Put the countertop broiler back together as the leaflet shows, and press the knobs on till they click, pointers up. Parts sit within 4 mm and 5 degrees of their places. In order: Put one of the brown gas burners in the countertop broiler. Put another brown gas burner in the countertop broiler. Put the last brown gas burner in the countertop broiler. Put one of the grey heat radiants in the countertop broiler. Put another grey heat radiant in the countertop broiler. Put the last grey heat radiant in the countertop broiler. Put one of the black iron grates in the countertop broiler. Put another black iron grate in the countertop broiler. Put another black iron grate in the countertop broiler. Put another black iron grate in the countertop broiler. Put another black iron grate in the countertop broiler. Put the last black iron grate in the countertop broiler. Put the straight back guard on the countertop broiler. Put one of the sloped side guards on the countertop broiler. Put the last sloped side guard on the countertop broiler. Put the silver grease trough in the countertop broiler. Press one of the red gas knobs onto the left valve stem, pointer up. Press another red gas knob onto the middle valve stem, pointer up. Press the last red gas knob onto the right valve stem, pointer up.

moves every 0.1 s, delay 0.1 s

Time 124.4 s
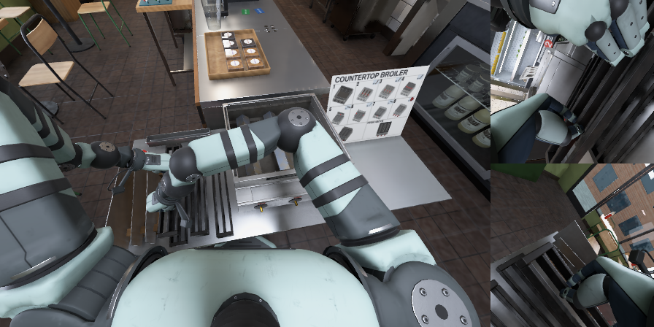C560 R443630285502600509401503484000t513532604i514544605m505537555r492534550e529567307 L440629318500598521401503484000t513468604i514455605m506463555r492466549e428524290 E500560

R519458521501500498500m500501498r500501498 L520455521501500498500m500500498r500499499
R527465524501500498500 L528463525501500498500
R535475527501500498500 L535473527501500498500
R540484529500500498500 L539482529501500498500m500499499r500499499
R543492529500500497500r500501499e538500506 L542490529501500498500
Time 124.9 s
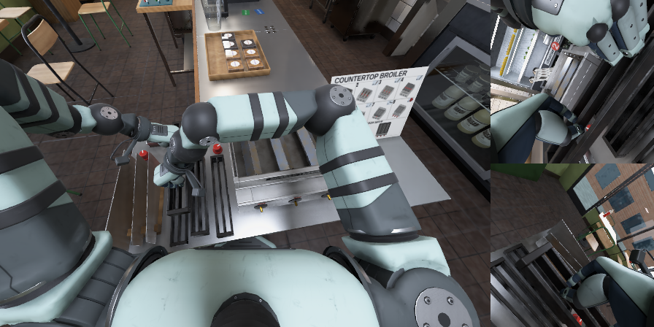C560 R456613298505599510402507484000t513532604i514544605m505538553r492535548e541556309 L453612330504598521401507484000t513468604i514455605m506463553r492465548e438514282 E500560

R543496528e539502504 L543495529501500498500
R543499527500500498500e539503502 L543497528501500498500
R543499527501500498500 L542496527502500498500
R544499527501500498500 L543495527502500498500
R543499527501500498500 L543496527501500498500
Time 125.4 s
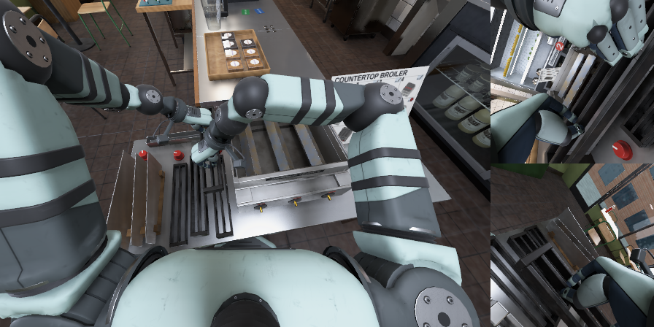C560 R481612315509599510402510484000t513532604i514544605m505538553r492536547e566556309 L477611347507597522402511485000t513468604i514455605m506462553r492464547e449519289 E500560

R542499527500500498500 L542497527501500498500
R540499526500500498500 L540497526501500498500
R532502519e520506496 L532500519501500498500
R524505512e515507497 L524503512
R514504505 L513503505
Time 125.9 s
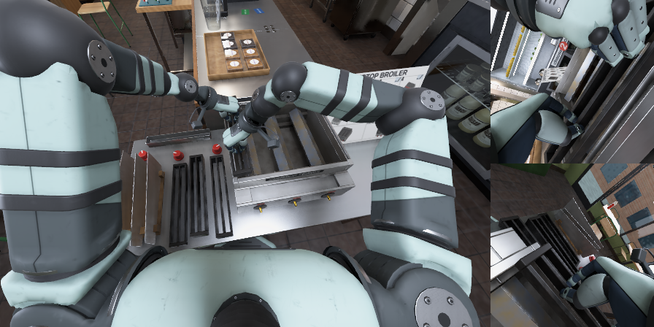C561 R498614326511599510402512484000t513532604i514544605m505538553r492536547e577557307 L494612358510597522402513485000t513468604i514455605m506462553r492464547e454525295 E500560

R506501500501500499500 L505500501
R501499498
hold
L499497498
hold
